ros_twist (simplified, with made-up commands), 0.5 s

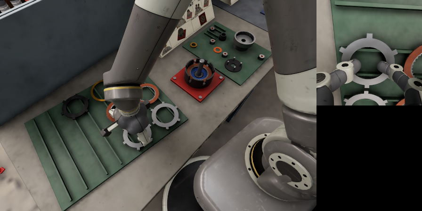R 401 185 35, 0 1 -100, 100 0 0, 30, tips 0 -28 175, 30 123 159, 0 25 176, -30 125 157. Base. Camera 137 269 670, 41 -29 -86, -60 -80 -2

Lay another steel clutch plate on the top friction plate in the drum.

twist: {linear: {x: 0.007, y: 0.000, z: 0.001}, angular: {x: 0.00, y: 0.00, z: 0.00}}
gripper: {position: 0.058}
thumb: {thumb_x: 0.000, thumb_y: -0.014, thumb_z: 0.002}
index: {index_x: 0.000, index_y: 0.000, index_z: 0.000}
middle: {middle_x: 0.000, middle_y: 0.017, middle_z: 0.004}
ring: {ring_x: 0.000, ring_y: 0.000, ring_z: 0.000}
cmd_vel: {linear: {x: 0.000, y: 0.000}, angular: {z: 0.000}}
